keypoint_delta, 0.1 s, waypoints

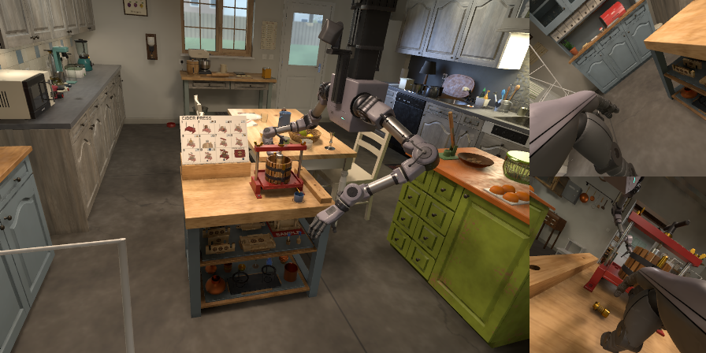R 147 853 1946, 19 89 -41, 21 -45 -87, 40, tips 15 10 125, 24 86 126, 5 43 75, -11 40 66, -27 38 59. L 313 801 1143, 0 100 0, 96 0 26, 96, tips 15 12 123, 26 -105 124, 5 -106 125, -16 -106 122, -40 -102 103. Base. Camera 1653, 3 43 90, 100 -7 0

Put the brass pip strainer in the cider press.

R490499475520494513511518540t500512500i499486500m500500500r500500500l500500500 L500500500 B500500500
